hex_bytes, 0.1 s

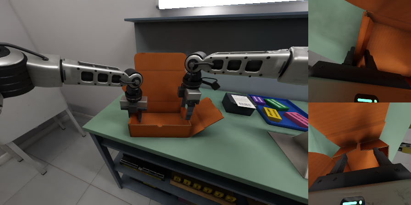R 141 292 363, 0 100 1, -2 1 -100, 79. L -90 349 367, -5 100 0, 100 5 -1, 30. Base. Head 0 34. Camera 1240, 0 56 83, 100 0 0

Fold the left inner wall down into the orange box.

80080080080080080047E7FC7E7803800800800CC5800800800800800
